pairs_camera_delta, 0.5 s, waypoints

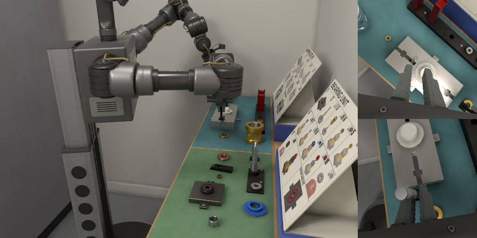R 193 -45 1415, 16 58 79, 97 6 -24, 9. L 212 -200 1551, 49 75 44, 26 35 -90, 19. Base. Camera 608, -4 -93 -37

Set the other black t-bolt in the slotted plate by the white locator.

R: position x=+3 y=+31 z=+15 rotation rx=+0.4 ry=+0.0 rz=-0.1 grip=-9 | L: position x=+0 y=+0 z=+0 | base forward=+0 left=+0 turn_left=+0.0
